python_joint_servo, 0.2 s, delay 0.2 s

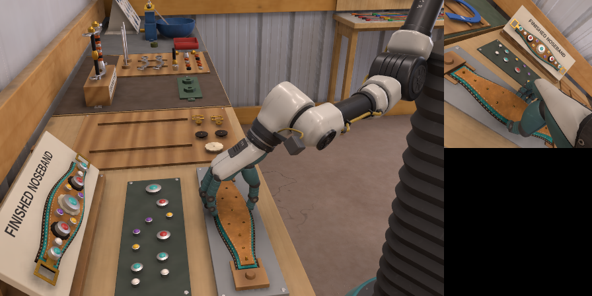R joints 30 -5 61 -26 -61 38, 600 -239 26, -1 0 -100, 86 -50 -1, 55, tips 15 12 124, 21 83 125, 4 82 125, -12 81 121, -27 79 109. Torso joints 435. Base. Camera 1049 259 498, -58 -68 -46, -76 65 0
arm.servo_j([0.515, -0.083, 1.069, -0.457, -1.061, 0.663])
arm.gripper.move(0.055)
arm.move_thumb(0.015, 0.012, 0.124)
arm.move_index(0.021, 0.083, 0.125)
arm.move_middle(0.004, 0.082, 0.125)
arm.move_ring(-0.012, 0.081, 0.121)
arm.move_little(-0.027, 0.079, 0.109)
torso.move(0.435)
base.move(0.000, 0.000, 0.000)

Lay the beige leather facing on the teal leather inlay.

arm.servo_j([0.516, -0.082, 1.063, -0.457, -1.056, 0.664])
arm.gripper.move(0.054)
arm.move_thumb(0.015, 0.011, 0.124)
arm.move_index(0.021, 0.084, 0.125)
arm.move_middle(0.004, 0.083, 0.125)
arm.move_ring(-0.012, 0.082, 0.121)
arm.move_little(-0.027, 0.080, 0.109)
